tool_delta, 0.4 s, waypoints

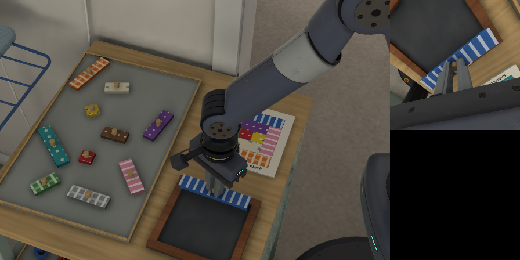R 51 994 685, -1 100 0, -71 -1 70, 11. Base. Camera 1060, 1 77 64, 100 -1 0

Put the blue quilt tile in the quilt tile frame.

R494503502500499500489
